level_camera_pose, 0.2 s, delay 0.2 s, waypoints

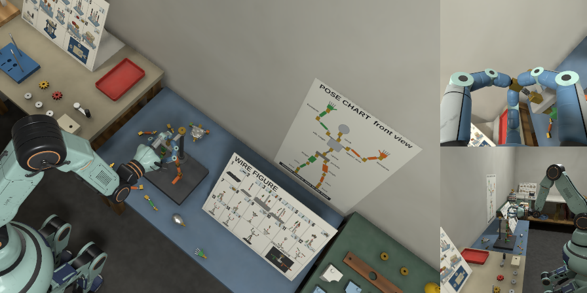R -47 1224 632, 64 10 76, -5 100 -8, 13, tips 0 -13 132, 14 7 132, -14 7 132. Base. Camera 2192, 8 89 44, 100 -9 0
R488806408564510576495600492013t500500500i500500500m500500500 B500500500

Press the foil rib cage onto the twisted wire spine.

R486806405564510576495600492016t500497500i501500500m499502501
